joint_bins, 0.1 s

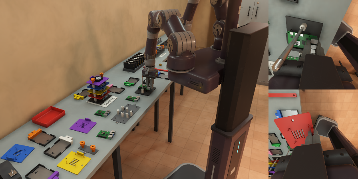R joints 18 21 31 104 0 24 42, 393 -295 1067, 0 0 -100, -86 -51 0, 5. L joints -26 59 27 75 0 19 -43, 440 6 896, 0 0 -100, -93 -36 0, 18. Torso joints 884. Base. Camera -529 978 1604, 67 -57 -47, -66 -75 -4

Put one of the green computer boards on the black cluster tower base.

128 128 128 128 128 128 128 1 128 129 128 127 128 128 127 0 128 128 128 128
